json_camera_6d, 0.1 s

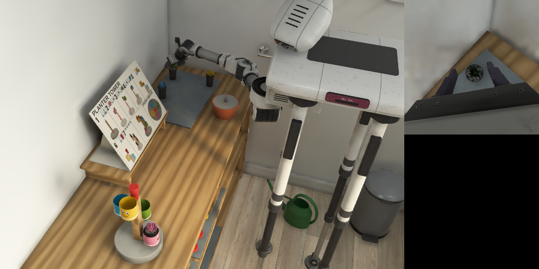R -165 -391 2389, -41 23 89, 81 -37 46, 68. Base. Camera 2164, 4 -75 -66
{"arm": {"position": [-0.165, -0.391, 2.389], "rotation": [-0.431, -0.902, 0.034, 0.806, -0.368, 0.463], "gripper": 0.068}, "base": [0.000, 0.000, 0.000]}

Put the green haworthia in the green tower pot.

{"arm": {"position": [-0.166, -0.376, 2.403], "rotation": [-0.431, -0.902, 0.033, 0.806, -0.368, 0.463], "gripper": 0.068}, "base": [0.000, 0.000, 0.000]}
